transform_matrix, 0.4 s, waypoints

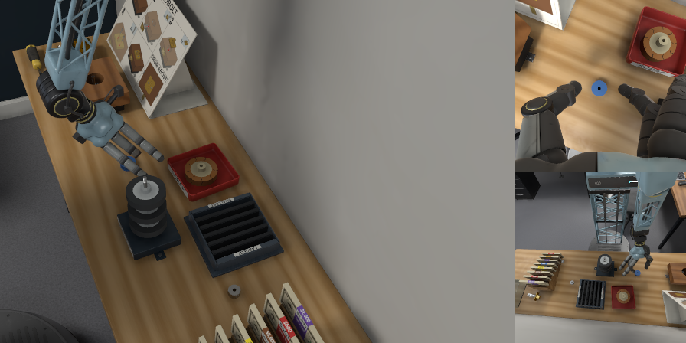R 545 224 896, 49 16 -86, 32 -95 1, 66, tips 0 -46 176, 30 123 159, 0 43 178, -30 125 157. Camera 297 -812 1944, 37 57 -74, 89 -45 9
matrix: 0.814 0.318 0.486 0.545 0.277 -0.948 0.157 0.224 0.510 0.007 -0.860 0.896; gripper: 0.066; thumb: 0.000 -0.046 0.176; index: 0.030 0.123 0.159; middle: 0.000 0.043 0.178; ring: -0.030 0.125 0.157

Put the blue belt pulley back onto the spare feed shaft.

matrix: 0.788 0.408 0.460 0.546 0.352 -0.913 0.207 0.225 0.505 -0.001 -0.863 0.845; thumb: 0.000 -0.045 0.176; index: 0.030 0.125 0.157; middle: 0.000 0.044 0.178
